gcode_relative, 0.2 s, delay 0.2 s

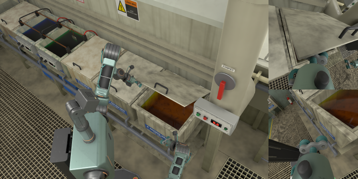R 462 136 968, -44 70 -56, 89 44 -15, 40. L 343 526 1132, 71 1 -70, 25 -93 25, 40. Camera 375 -637 2449, -4 65 -76, 99 -8 -12

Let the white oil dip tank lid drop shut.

T2 G91 G1 X-12.5 Y-12.9 Z-45.4 A1.8 B-1.8 C-0.6 S40.0
